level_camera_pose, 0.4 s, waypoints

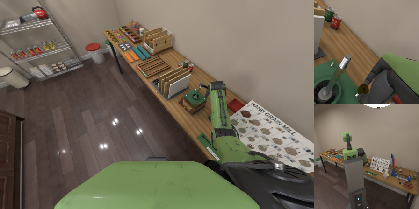R 384 642 489, 0 100 0, 60 0 80, 10, tips 16 28 124, 16 61 125, 7 45 63, -10 43 56. Base. Head 0 58. Camera 803, 0 85 53, 100 0 0
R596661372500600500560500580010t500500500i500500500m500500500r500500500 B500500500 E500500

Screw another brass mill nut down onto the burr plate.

R596664372500600500562500578000t501511497i501489497
